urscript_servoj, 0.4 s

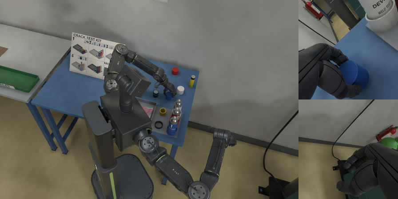R joints 100 83 -86 120 75 -72 40, 480 -348 212, 1 0 -100, 100 0 1, 27, tips 13 20 104, 17 59 105, 3 59 105, -10 59 102, -23 61 92. L joints 98 61 -118 112 79 -32 9, 494 196 40, 0 0 -100, -69 72 0, 42, tips 13 -13 104, 17 -68 105, 3 -67 105, -11 -62 102, -23 -64 91. Torso joints 696. Base. Camera -258 -655 1356, 36 52 -78, 86 -50 6
servoj([1.7434, 1.4444, -1.5044, 2.0882, 1.3039, -1.2489, 0.6894]) # right
rq_move(171) # right
set_thumb([0.013, 0.020, 0.104]) # right
set_index([0.017, 0.059, 0.105]) # right
set_middle([0.003, 0.059, 0.105]) # right
set_ring([-0.010, 0.059, 0.102]) # right
set_little([-0.023, 0.061, 0.092]) # right
servoj([1.7086, 1.0691, -2.0639, 1.9598, 1.3866, -0.5587, 0.1537]) # left
rq_move(124) # left
set_thumb([0.013, -0.013, 0.104]) # left
set_index([0.017, -0.068, 0.105]) # left
set_middle([0.003, -0.067, 0.105]) # left
set_ring([-0.011, -0.062, 0.102]) # left
set_little([-0.023, -0.064, 0.091]) # left
set_torso([0.696])
set_base([0.000, 0.000, 0.0000])

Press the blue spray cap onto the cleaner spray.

servoj([1.7415, 1.4451, -1.5059, 2.0885, 1.3020, -1.2460, 0.6899]) # right
rq_move(170) # right
servoj([1.8903, 1.1145, -1.9829, 2.1221, 1.4914, -0.7563, 0.2163]) # left
rq_move(171) # left
set_thumb([0.015, -0.038, 0.098]) # left
set_index([0.017, -0.052, 0.102]) # left
set_middle([0.004, -0.058, 0.103]) # left
set_torso([0.697])
set_base([0.000, 0.000, 0.0001])
